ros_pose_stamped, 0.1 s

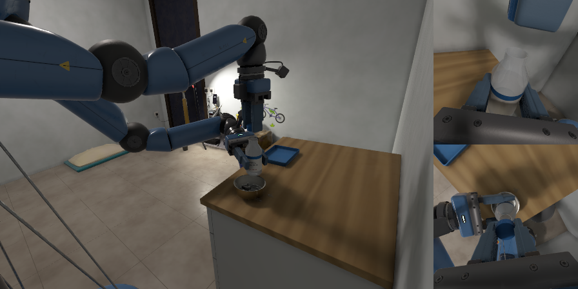R 645 142 213, 0 0 -100, 34 -94 0, 31. L 648 134 108, 21 -94 -26, -98 -21 0, 48. Camera 501 -415 386, 7 93 -36, 99 -11 -8
right_pose: {position: {x: 0.6453, y: 0.1421, z: 0.2127}, orientation: {x: -0.985, y: -0.174, z: -0.001, w: 0.001}}
right_gripper: {position: 0.0307}
left_pose: {position: {x: 0.6485, y: 0.1336, z: 0.1077}, orientation: {x: 0.618, y: -0.497, z: 0.474, w: 0.383}}
left_gripper: {position: 0.0475}

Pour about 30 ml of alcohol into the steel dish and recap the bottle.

right_pose: {position: {x: 0.6452, y: 0.1421, z: 0.2129}, orientation: {x: -0.985, y: -0.174, z: -0.001, w: 0.001}}
right_gripper: {position: 0.0249}
left_pose: {position: {x: 0.6483, y: 0.1340, z: 0.1078}, orientation: {x: 0.618, y: -0.497, z: 0.474, w: 0.383}}
left_gripper: {position: 0.0418}
